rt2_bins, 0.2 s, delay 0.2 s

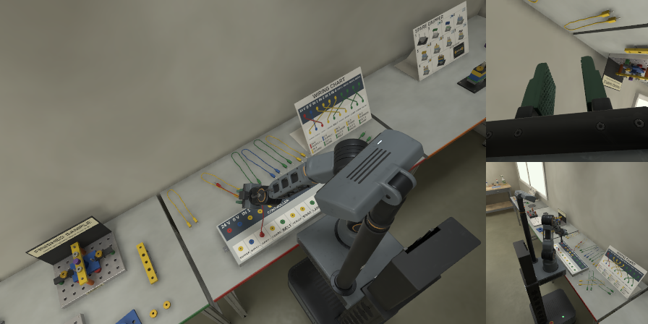R 394 312 233, 65 35 -68, -72 56 -41, 32. Base. Camera -185 478 1287, 56 -20 -81, -50 -86 -13

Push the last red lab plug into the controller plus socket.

0 145 130 128 96 111 158 167 128 128 128
